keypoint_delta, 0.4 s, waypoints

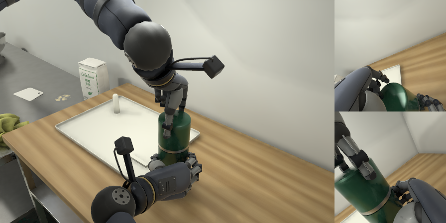R 21 430 479, 0 39 92, 100 -5 2, 65, tips 21 9 125, 23 89 125, 5 88 125, -12 84 121, -28 84 109. L 23 323 491, 1 100 0, -33 0 -94, 61, tips 15 5 124, 15 -98 125, 6 -44 74, -10 -40 66, -21 -39 60. Base. Camera 533, 1 52 85, 100 -2 0

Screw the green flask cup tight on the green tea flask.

R501505500513501500483504499t499552483i498470496m500482497r500493500l500500500 L500501500540499501454500498t500500500i499500500m500500500r500500500l500500500 B500500500
